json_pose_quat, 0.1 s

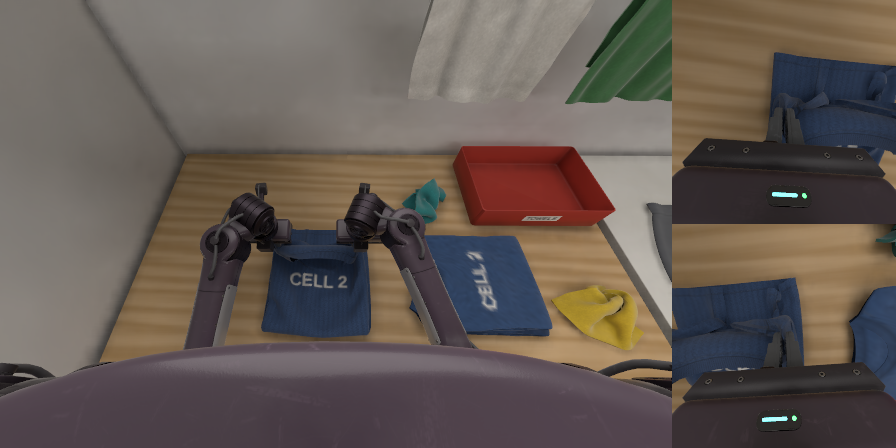R 454 -55 115, 23 0 -97, 0 -100 0, 6. L 454 162 115, 23 0 -97, 0 -100 0, 5. Base. Head 0 58. Camera 123 1 741, 53 0 -85, 0 -100 0
{"right": {"position": [0.454, -0.055, 0.115], "rotation": [0.000, 0.994, -0.001, 0.114], "gripper": 0.006}, "left": {"position": [0.454, 0.162, 0.115], "rotation": [0.000, 0.993, 0.000, 0.114], "gripper": 0.005}, "base": [0.000, 0.000, 0.000], "head": [0.002, 1.013]}

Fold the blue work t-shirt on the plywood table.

{"right": {"position": [0.469, -0.055, 0.100], "rotation": [0.000, 0.996, 0.000, 0.087], "gripper": 0.007}, "left": {"position": [0.469, 0.162, 0.100], "rotation": [0.001, 0.996, 0.000, 0.088], "gripper": 0.000}}
